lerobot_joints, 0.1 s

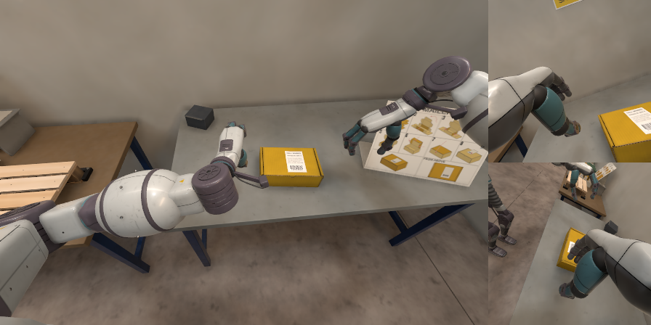R joints 74 65 -55 97 104 -82 -57, 629 -372 1042, -5 -11 -99, 10 99 -12, 67, tips 21 14 153, 30 101 154, 6 102 154. L joints 57 41 -68 136 -16 -86 87, 604 37 1051, 60 -18 -78, -80 -17 -57, 70, tips 21 -13 153, 30 -103 155, 6 -103 154. Torso joints 525. Base. Head 3 49. Camera 157 4 1497, 65 4 -76, 6 -100 0
{"right_j1.pos": 74.2, "right_j2.pos": 64.7, "right_j3.pos": -55.3, "right_j4.pos": 96.6, "right_j5.pos": 104.1, "right_j6.pos": -81.8, "right_j7.pos": -56.7, "right_grip.pos": 56, "right_thumb_x.pos": 21.0, "right_thumb_y.pos": 14.2, "right_thumb_z.pos": 153.1, "right_index_x.pos": 29.7, "right_index_y.pos": 101.1, "right_index_z.pos": 154.1, "right_middle_x.pos": 6.2, "right_middle_y.pos": 101.9, "right_middle_z.pos": 154.4, "left_j1.pos": 57.2, "left_j2.pos": 41.3, "left_j3.pos": -68.1, "left_j4.pos": 136.3, "left_j5.pos": -16.4, "left_j6.pos": -85.5, "left_j7.pos": 87.5, "left_grip.pos": 59, "left_thumb_x.pos": 21.1, "left_thumb_y.pos": -12.8, "left_thumb_z.pos": 153.4, "left_index_x.pos": 30.1, "left_index_y.pos": -102.9, "left_index_z.pos": 154.7, "left_middle_x.pos": 5.6, "left_middle_y.pos": -102.9, "left_middle_z.pos": 154.5, "t1.pos": 525.3, "forward.pos": 0.0, "left.pos": 0.0, "turn_left.pos": 0.0, "pan.pos": 3.5, "tilt.pos": 49.2}

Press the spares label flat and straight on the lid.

{"right_j1.pos": 74.4, "right_j2.pos": 60.2, "right_j3.pos": -56.2, "right_j4.pos": 94.9, "right_j5.pos": 101.2, "right_j6.pos": -80.9, "right_j7.pos": -54.7, "right_grip.pos": 53, "right_thumb_x.pos": 21.5, "right_thumb_y.pos": 18.3, "right_thumb_z.pos": 153.1, "right_index_x.pos": 29.8, "right_index_y.pos": 98.1, "right_index_z.pos": 154.1, "right_middle_x.pos": 5.7, "right_middle_y.pos": 100.7, "right_middle_z.pos": 154.4, "left_j1.pos": 57.2, "left_j2.pos": 41.3, "left_j3.pos": -68.0, "left_j4.pos": 136.2, "left_j5.pos": -16.3, "left_j6.pos": -85.4, "left_j7.pos": 87.5, "left_grip.pos": 59, "left_thumb_x.pos": 21.2, "left_thumb_y.pos": -12.6, "left_thumb_z.pos": 153.4, "left_index_x.pos": 30.0, "left_index_y.pos": -102.3, "left_index_z.pos": 154.6, "left_middle_x.pos": 5.6, "left_middle_y.pos": -103.0, "left_middle_z.pos": 154.5, "t1.pos": 525.1, "forward.pos": 0.0, "left.pos": 0.0, "turn_left.pos": 0.0, "pan.pos": 3.4, "tilt.pos": 49.2}
